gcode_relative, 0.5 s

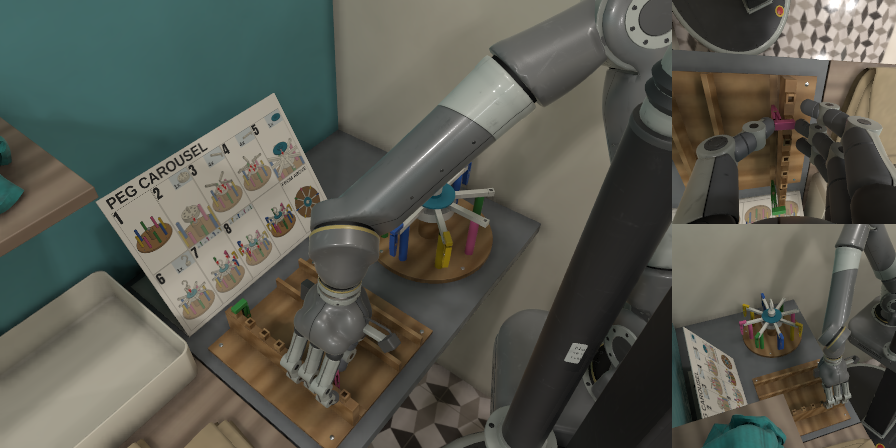R 20 432 86, -15 8 -99, -88 44 17, 26, tips 0 -24 176, 30 30 178, 0 25 182, -30 30 178. Base. Camera -388 292 847, 68 20 -71, 24 -97 -4

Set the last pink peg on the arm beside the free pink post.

G91 G1 X-0.3 Y0.1 Z13.8 A0.0 B0.0 C0.0 S10.8
